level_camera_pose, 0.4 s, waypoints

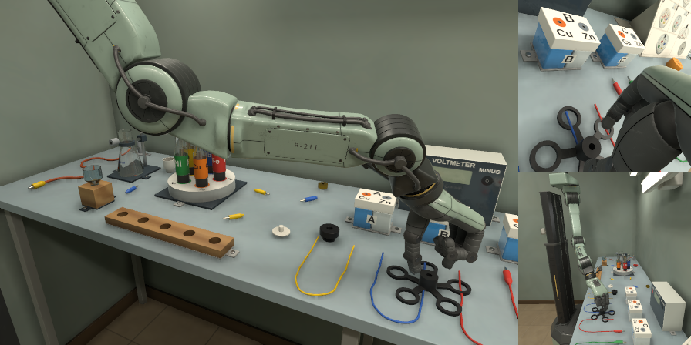R 304 372 507, -1 100 0, 98 0 21, 28, tips 19 24 149, 19 88 150, 8 52 90, -13 49 80. Base. Camera 427, 0 37 93, 100 1 0
R576593377499600500598500521028t500500500i500500500m500500500r500500500 B500500500

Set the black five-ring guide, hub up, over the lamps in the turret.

R576600377500600500598500521027
